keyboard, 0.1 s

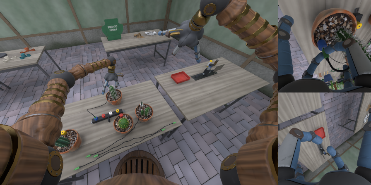R 242 274 580, 0 82 57, 60 -46 65, 25, tips 0 -22 163, 144 0 159, 0 22 163, -144 0 159. L -292 725 645, -16 93 -34, 90 0 -43, 7, tips 0 13 161, 116 0 177, -1 -14 162, -115 0 177. Base. Camera 892, 0 77 63, 100 0 0

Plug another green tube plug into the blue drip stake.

L> f2 x7
